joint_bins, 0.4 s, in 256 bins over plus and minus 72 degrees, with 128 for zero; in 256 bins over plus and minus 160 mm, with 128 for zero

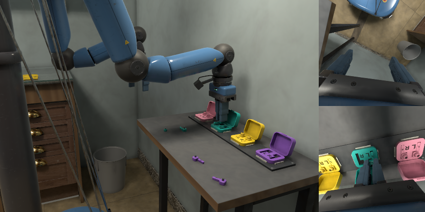R joints 5 15 85 0 -96 3, 543 -257 45, 7 -1 -100, 14 99 0, 11. L joints -14 -2 116 0 -114 25, 400 136 96, 0 0 -100, -19 98 0, 94. Torso joints 726. Base. Camera -98 -914 358, 48 83 -29, 87 -50 1

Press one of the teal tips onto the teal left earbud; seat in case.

128 128 127 128 130 127 0 128 128 128 128 128 128 255 128 128 128 128
